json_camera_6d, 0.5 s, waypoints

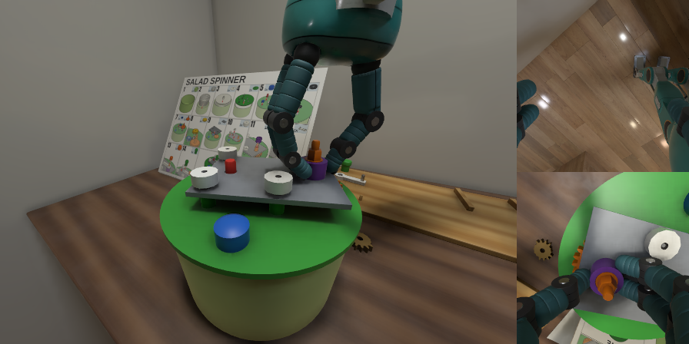R 61 -13 179, -3 91 41, -98 5 -17, 19, tips 0 -17 145, 12 18 146, -12 19 147. L -437 -36 -130, -1 91 42, 95 -12 28, 112, tips 0 65 146, 12 -64 147, -12 -64 147. Base. Head -18 24. Camera 216, 0 -91 -41
{"right": {"position": [0.061, -0.013, 0.179], "rotation": [0.178, 0.406, -0.896, -0.984, 0.047, -0.174], "gripper": 0.019, "thumb": [0.000, -0.017, 0.145], "index": [0.012, 0.018, 0.146], "middle": [-0.012, 0.019, 0.147]}, "left": {"position": [-0.437, -0.036, -0.130], "rotation": [-0.303, -0.402, 0.864, 0.953, -0.120, 0.278], "gripper": 0.112, "thumb": [0.000, 0.065, 0.146], "index": [0.012, -0.064, 0.147], "middle": [-0.012, -0.064, 0.147]}, "base": [0.000, 0.000, 0.000], "head": [-0.316, 0.421]}

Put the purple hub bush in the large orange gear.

{"right": {"position": [0.061, -0.013, 0.180], "rotation": [0.177, 0.405, -0.897, -0.984, 0.046, -0.174], "gripper": 0.026, "thumb": [0.000, -0.022, 0.145], "index": [0.012, 0.023, 0.146], "middle": [-0.012, 0.023, 0.147]}, "left": {"position": [-0.437, -0.036, -0.130], "rotation": [-0.303, -0.402, 0.864, 0.953, -0.120, 0.278], "gripper": 0.112, "thumb": [0.000, 0.066, 0.146], "index": [0.012, -0.064, 0.147], "middle": [-0.012, -0.065, 0.147]}, "base": [0.000, 0.000, 0.000], "head": [-0.315, 0.421]}
